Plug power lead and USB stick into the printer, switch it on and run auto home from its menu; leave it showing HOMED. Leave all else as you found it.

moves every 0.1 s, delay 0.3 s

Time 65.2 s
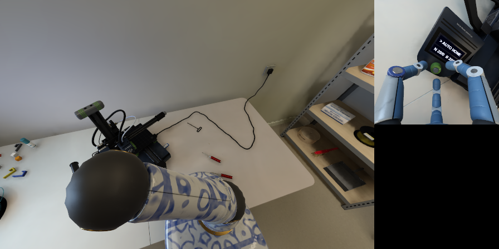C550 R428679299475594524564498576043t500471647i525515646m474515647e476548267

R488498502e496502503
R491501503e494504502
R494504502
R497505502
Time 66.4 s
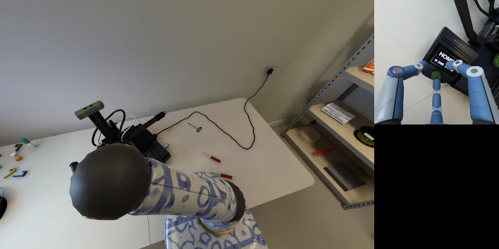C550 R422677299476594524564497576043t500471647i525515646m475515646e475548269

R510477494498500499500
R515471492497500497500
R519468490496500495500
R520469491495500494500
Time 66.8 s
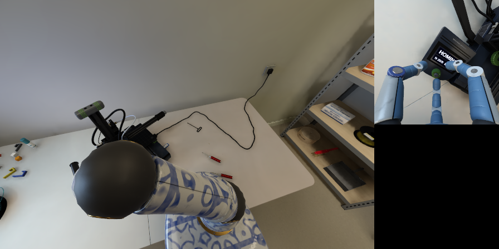C550 R423673298476594523564498576043t500471647i525515646m474515647e479545270

R519473492495500495500
R513480493496500496500
R508488495498500497500
R503495498
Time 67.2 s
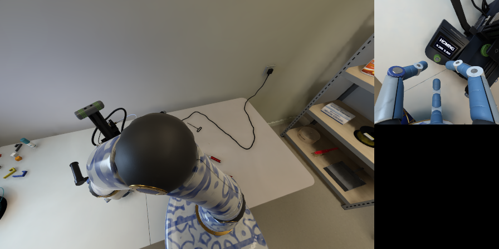C550 R431660294481597518564498577043t500471647i525515646m474515647e493537275

hold
hold
hold
hold
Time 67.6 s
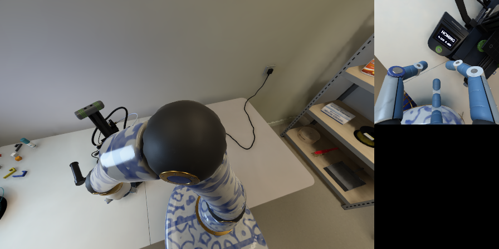C550 R435654292485598515564499577043t500471647i525515646m474515647e500534276

hold
hold
hold
hold
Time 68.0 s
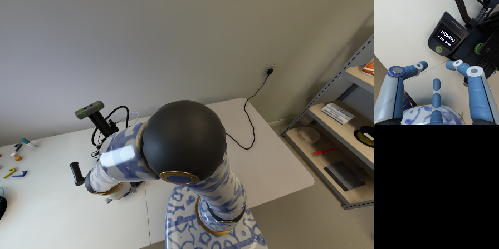C550 R435654292485598514564499577043t500471647i525515646m474515647e500534276

hold
Rt500498501i501501501m499501501
Rt500487504i511506504m489507504
Rt500468504i528516504m473516504
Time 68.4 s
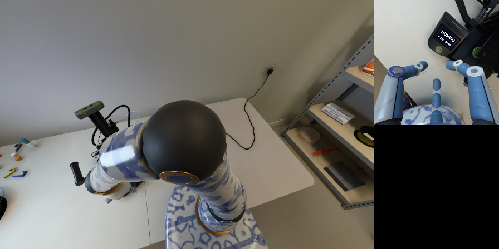C550 R435654292485598514564499577043t500471647i525515646m474515647e500534276

Rt500459501i538522500m463521500
Rt500465497i534519496m466519496
Rt500479496m479512495
Rt500488496i509505497
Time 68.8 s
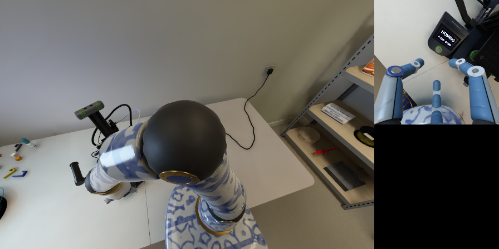C550 R435655292485598514564499577071t500455651i537522651m463522651e500534276

hold
hold
Rt500501500
hold
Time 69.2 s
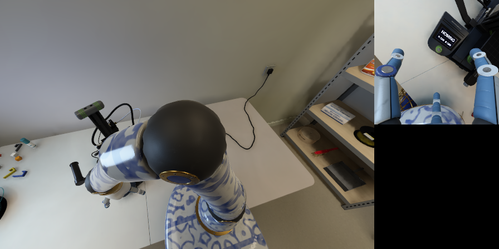C550 R435655292485598514564499577142t500419647i570540647m430540647e500534276

hold
hold
hold
hold
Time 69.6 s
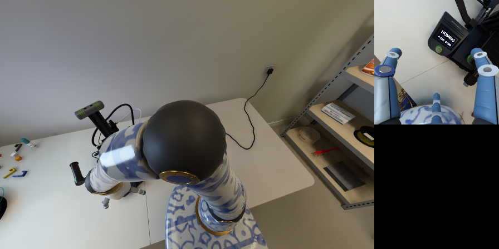C550 R435655292485598514564499577142t500417646i571541647m429541647e500534276

hold
hold
hold
hold
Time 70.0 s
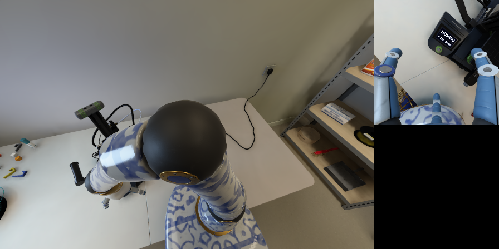C550 R435655292485598514564499577142t500418646i571541647m429541647e500534276

hold
hold
hold
hold
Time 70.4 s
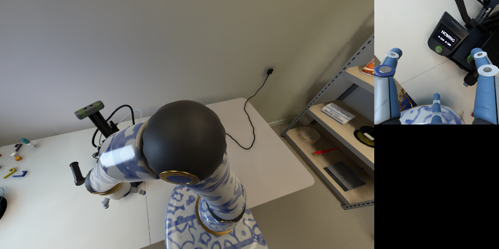C550 R435655292485598514564499577142t500418646i571541647m429541647e500534276

hold
hold
hold
hold
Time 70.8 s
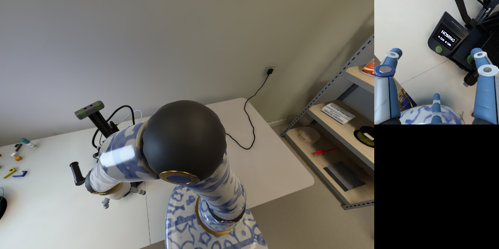C550 R435655292485598514564499577142t500418646i571541647m429541647e500534276

hold
hold
hold
hold
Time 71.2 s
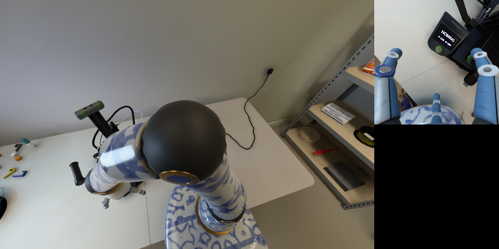C550 R435655292485598514564499577142t500418646i571541647m429541647e500534276

hold
hold
hold
hold
